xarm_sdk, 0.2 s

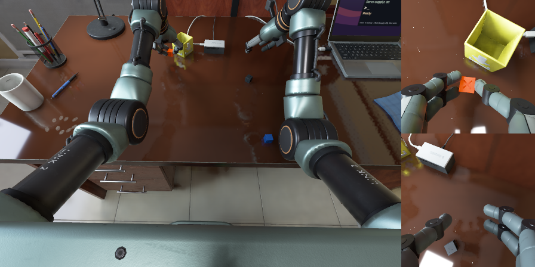R 718 -181 846, 48 22 -85, 42 -91 0, 42, tips 0 -31 145, 12 29 146, -12 29 146. L 763 127 799, 46 -6 -89, -14 -99 0, 17, tips 0 16 146, 12 -17 147, -12 -18 146. Camera 122 1 1259, 51 1 -86, 2 -100 0
right.set_servo_cartesian([718.4, -181.5, 846.4, -180.0, -32.0, 24.9])
right.set_gripper_position(285)
right.move_thumb(0.0, -30.6, 145.5)
right.move_index(11.5, 28.8, 146.2)
right.move_middle(-11.5, 28.8, 146.2)
left.set_servo_cartesian([763.0, 127.4, 798.8, -179.7, -27.6, -8.0])
left.set_gripper_position(111)
left.move_thumb(0.0, 16.1, 145.7)
left.move_index(11.5, -16.9, 147.1)
left.move_middle(-11.5, -18.1, 146.5)

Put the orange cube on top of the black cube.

right.set_servo_cartesian([718.5, -181.7, 846.1, -180.0, -31.9, 24.9])
right.set_gripper_position(289)
right.move_thumb(0.0, -30.0, 145.3)
right.move_index(11.5, 29.2, 146.3)
right.move_middle(-11.5, 29.2, 146.3)
left.set_servo_cartesian([744.3, 104.0, 805.6, -179.9, -27.0, -16.9])
left.set_gripper_position(11)
left.move_thumb(0.0, 11.9, 144.2)
left.move_index(11.5, -13.0, 146.1)
left.move_middle(-11.5, -15.2, 145.5)
